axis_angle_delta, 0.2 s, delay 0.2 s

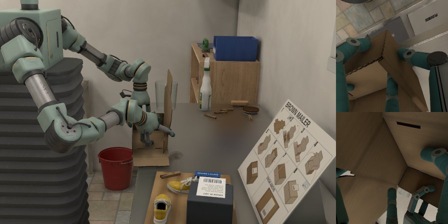R 518 -25 935, 49 65 -58, -82 58 -5, 95, tips 0 -55 146, 48 29 146, -48 28 147. L 424 125 922, 0 0 -100, -6 100 0, 30, tips 0 17 143, 39 -22 146, -6 -2 142. Base. Camera 532 -1518 1487, 1 95 -30, 100 0 2

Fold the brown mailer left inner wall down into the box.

right position: -0.1 -0.3 -1.2; rotation: -0.75 -0.66 0.01 1.8; gripper: 11.9; thumb: 0.0 0.1 0.0; index: 3.8 0.4 -0.9; middle: -0.1 0.0 0.0
left position: 0.2 0.2 0.1; rotation: 0.23 -0.16 0.96 0.7; gripper: 3.6; thumb: 0.0 0.4 0.0; index: 0.3 -0.2 0.0; middle: -0.3 -0.2 0.1
base: 0.0 0.0 0.0
